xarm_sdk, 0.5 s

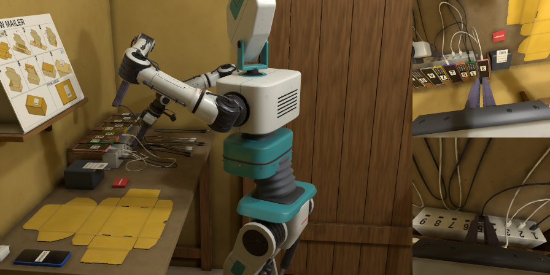R 679 -48 47, 49 23 -84, -42 91 0, 15. L 575 161 291, 43 21 -88, -43 90 0, 8. Base. Camera -666 1432 703, 52 -80 -31, -84 -54 -2
right.set_servo_cartesian([678.7, -47.5, 47.2, 180.0, 32.6, -155.1])
right.set_gripper_position(98)
left.set_servo_cartesian([574.9, 160.6, 291.3, -179.9, 28.8, -154.2])
left.set_gripper_position(51)
base.move(0.0, 0.0, 0.0)

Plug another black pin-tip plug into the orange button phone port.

right.set_servo_cartesian([694.5, -40.4, 50.9, 179.8, 34.8, -154.9])
right.set_gripper_position(0)
left.set_servo_cartesian([575.7, 161.1, 290.7, -179.9, 28.7, -154.2])
left.set_gripper_position(0)
base.move(0.2, 0.1, 0.0)
